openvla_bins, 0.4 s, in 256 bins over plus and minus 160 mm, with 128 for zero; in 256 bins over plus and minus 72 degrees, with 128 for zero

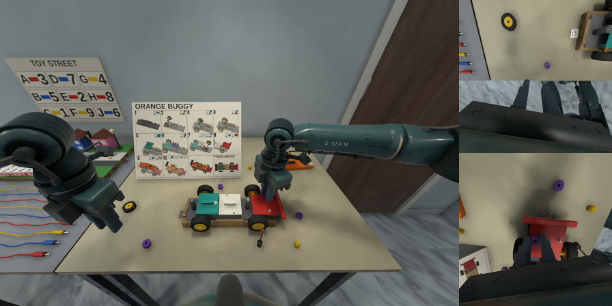R 115 128 474, 0 82 57, 33 54 -78, 19. L -259 152 329, 1 82 57, 98 12 -18, 25. Base. Head 0 35. Camera 441, 0 -82 -57

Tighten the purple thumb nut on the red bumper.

128 128 128 128 147 141 66 128 128 128 128 128 128 58 128 128 128 128 128
